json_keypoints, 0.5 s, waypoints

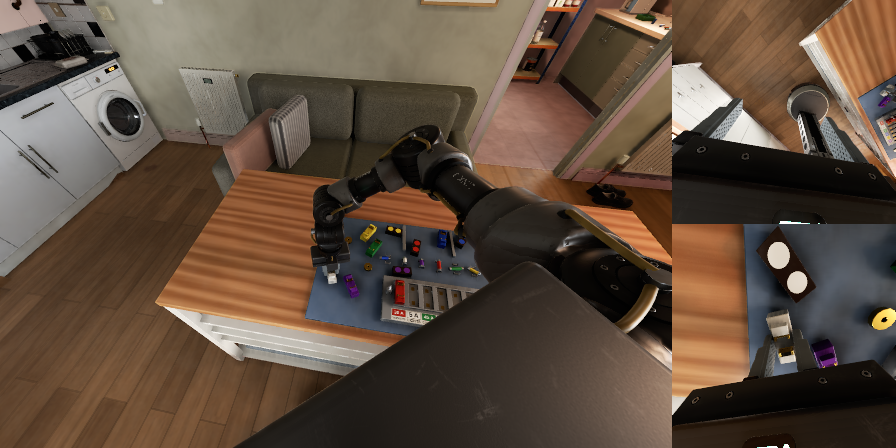R 478 -214 31, -1 0 -100, -32 -95 0, 25. L 463 432 568, 0 0 -100, 0 -100 0, 110. Base. Head -29 50. Camera 118 -37 742, 57 -31 -76, -48 -88 0
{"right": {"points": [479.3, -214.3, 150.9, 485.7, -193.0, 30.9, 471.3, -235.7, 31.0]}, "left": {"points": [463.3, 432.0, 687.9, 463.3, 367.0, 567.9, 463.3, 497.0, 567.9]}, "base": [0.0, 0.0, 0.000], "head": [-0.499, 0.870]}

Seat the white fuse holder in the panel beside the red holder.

{"right": {"points": [461.4, -231.8, 206.7, 464.3, -222.4, 86.7, 457.4, -241.2, 86.7]}, "base": [-0.1, 0.0, 0.000]}
